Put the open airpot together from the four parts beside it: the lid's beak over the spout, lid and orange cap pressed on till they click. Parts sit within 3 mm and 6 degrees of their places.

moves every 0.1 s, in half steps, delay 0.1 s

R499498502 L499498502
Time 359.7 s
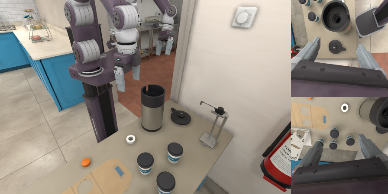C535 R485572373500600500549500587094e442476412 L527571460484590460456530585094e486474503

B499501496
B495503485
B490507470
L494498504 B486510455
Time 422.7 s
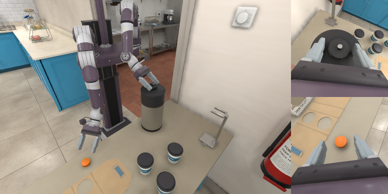C535 R423667362481562424403500524072e430563419 L515607427568560457446500416072e476514491

R498502499 L499488504
R497512492 L499470504
R495524485 L504446501
R494536478 L512420498496496505500
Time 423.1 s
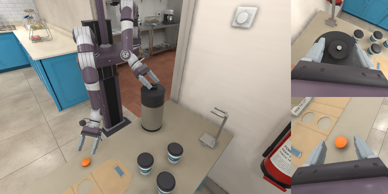C535 R422669360481562423403500524072e429565419 L515603427567560457446500416072e476512492

R493542474 L520398497493494508500
R493542474 L527380498489494511500
R495536481 L532372502486494514500
R496526490500500500500 L531368508483496515500
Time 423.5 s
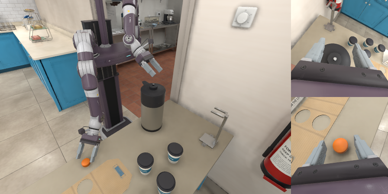C535 R421679354481562424403500524072e427577419 L520578426564561455450489414072e479495504

R498516495 L529370514483496517500
L527370519480498518500
L525370523478500522500
L525370525474502526500
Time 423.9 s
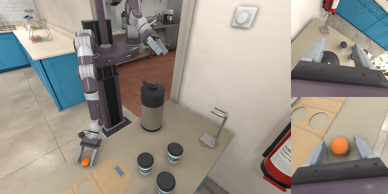C535 R421682353481562424403500524072e426580419 L525552428557562446453471417072e482483520

L523380524473504530500
L520402521475506531500
L515420517477510530500
L512438513481512520500
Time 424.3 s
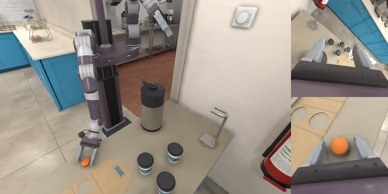C535 R421682353481562424403500524072e426580419 L529531432541561433459447426072e483476534

L508452512485514511500
L505472509491510505500
L502488505
hold
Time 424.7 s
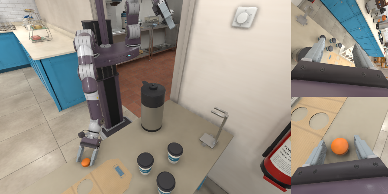C535 R421682353481562424403500524072e426580419 L531524433534558426457439433072e483474538

hold
hold
hold
L498498506
hold
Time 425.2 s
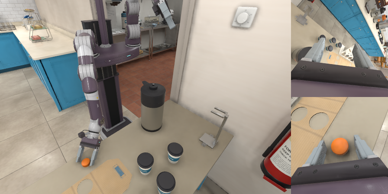C535 R421682353481562424403500524072e426580419 L531524433534558426457440433072e482474538

hold
hold
R499498502500500500460
R499498502500500500460
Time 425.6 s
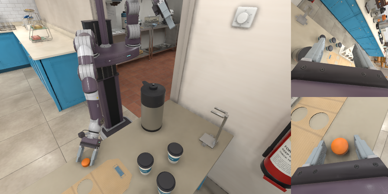C535 R421682353481562424403500524055e426580419 L531524433534558426457440433072e482474538

R501498503500500500460
R501496503500500500490
R501494503500500500490
R499482502498500499490
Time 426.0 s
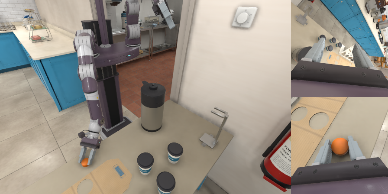C535 R421681353481562424403500524043e426580419 L531524433534558426457440433072e482474538

R502466505
R517448511500498500500
R535436520499492502500
R555420529499486502500
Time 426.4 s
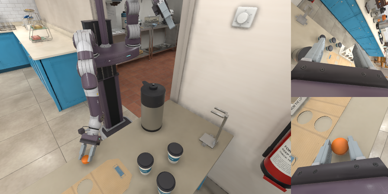C535 R424672355483561423402500522043e429570418 L531524433534558426457440433072e482474538

R569412538500482500500
R578406542500480500500
R581404545500478500500
R582404548500476500500e530412553
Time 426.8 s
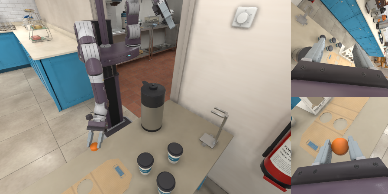C535 R437656362492561421400500510043e435555421 L531524433534558426457440433072e482474538

R581406550500476500500e523414565 Le501498498
R583408551500478500500e523416561 Le501502498
R582410552502478501500
R584410553502476501500
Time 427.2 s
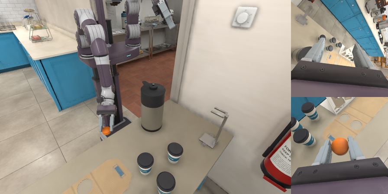C535 R455635374506561421400500492043e442532435 L531524433534558426457440433072e482474538

R584408555500476500500
R584410559500476500500
R583412561500476500500
R582416565500478500500
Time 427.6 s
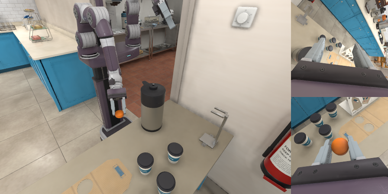C535 R472617385519561423403499475043e445516447 L531524433534558426457440433072e482474538

R583418568500478500500 L499498504
R583420572500476500500
R584424577500476500500
R583432583503476499500
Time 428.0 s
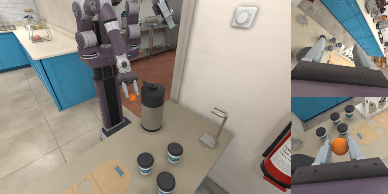C535 R489601400531561427408499460043e445503460 L531524433534558426457440433072e482474538

R585440588503476499500
R585454590500476500500
R583470589500478500500
R574494579502480501500
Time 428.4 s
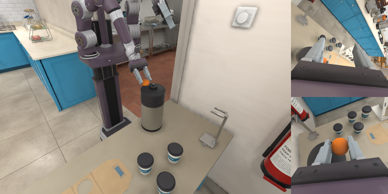C535 R506591418542561433416499446043e447497471 L531524434534558426457440433072e483474538

R561514563501484498500
R539526542501488498500
R523526524501490498500
R508516512
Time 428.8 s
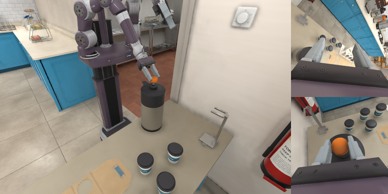C535 R515596427548562437421499439043e452501474 L531524434534558426457440433072e483474538

hold
hold
hold
hold
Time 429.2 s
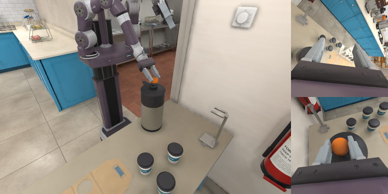C535 R515596427549562438421500438043e453501474 L531524434534558426457440433072e482474538

hold
R497500501
hold
hold
R497498501
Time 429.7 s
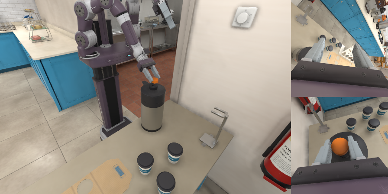C535 R515597427549562438421500438043e453501474 L531524434534558426457440433072e482474538

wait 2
R493498495
R490500494
R490502494
R491504494500500500500
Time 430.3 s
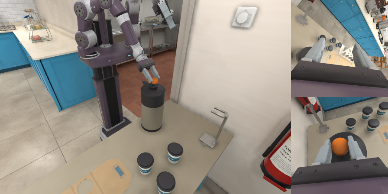C535 R514597426549562438421500438043e452501473 L531524434534558426457440433072e482474538

R494502498
hold
hold
R499500504
R499504504
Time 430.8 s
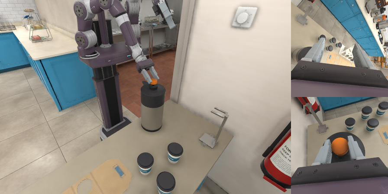C535 R513598425548562438421500438043e452502473 L531524434534558426457440433072e482474538

R499508504
R497510501
R497510501
R497510501
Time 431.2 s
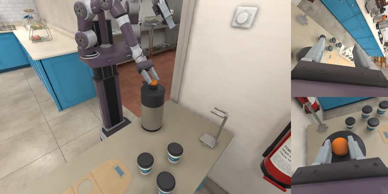C535 R513600426548562438421500438043e453503472 L531524433534558426457440433072e483474538

R499512504
R497516503
R497512503
R497510503
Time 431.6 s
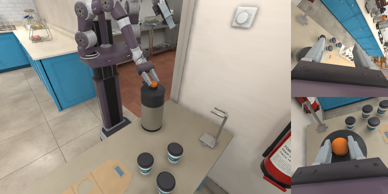C535 R514602425549561438421500438043e454505472 L531524433534558426457440433072e482474538

R497514503
R497516503
R496520505
R496524505
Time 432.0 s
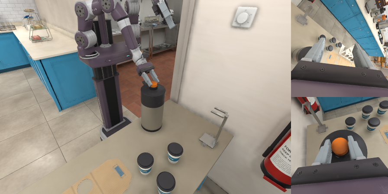C535 R514602425549560437421500439043e455506472 L531524434534558426457440433072e483474538

R499498502502500501500
R497498501504498501500
hold
R497498503502500501500
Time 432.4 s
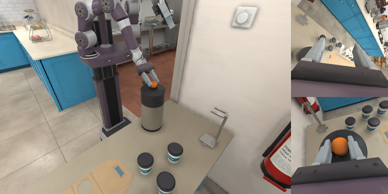C535 R514602425549561437421500438043e454506472 L531524433534558426457440433072e482474538

hold
hold
R496498505502500501527
hold
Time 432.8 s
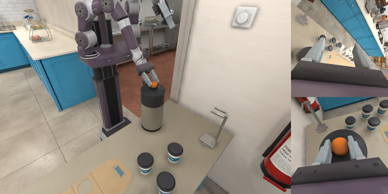C535 R514602425549561438421500438043e455506472 L531524434534558426457440433072e482474538

hold
hold
R497492503
R493478506
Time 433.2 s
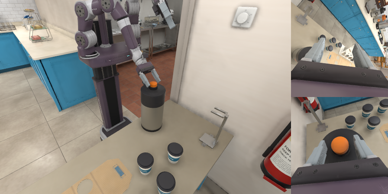C535 R513602426548562438421500438070e454505472 L531524434534558426457440433072e482474538

R488464514
R475452531
R461446549
R447446567
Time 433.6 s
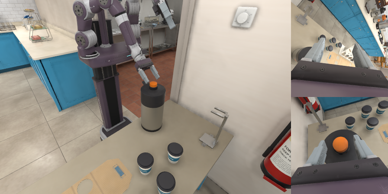C535 R510594430549562438421500438070e447497477 L531524433534558426457440433072e482474538

R442454574
R444466570
R453478559
R465488544
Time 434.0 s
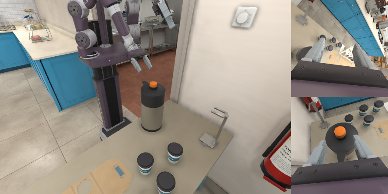C535 R499586444549561438421500438070e436489485 L531524434534558426457440433072e483474538

R478494528
R490498513
hold
hold
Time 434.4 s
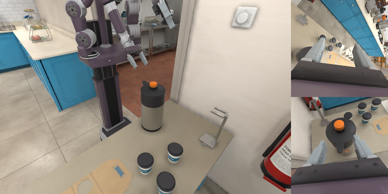C535 R495585449549561438421500438070e434488486 L531524434534558426457440433072e483474538

R497498501
hold
hold
hold
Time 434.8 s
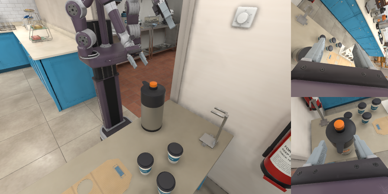C535 R495585449549562438421500438070e434488486 L531524434534558426457440433072e483474538

hold
hold
hold
hold
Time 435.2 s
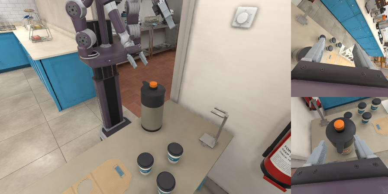C535 R495585449549562438421500438070e434488486 L531524434534558426457440433072e483474538

done
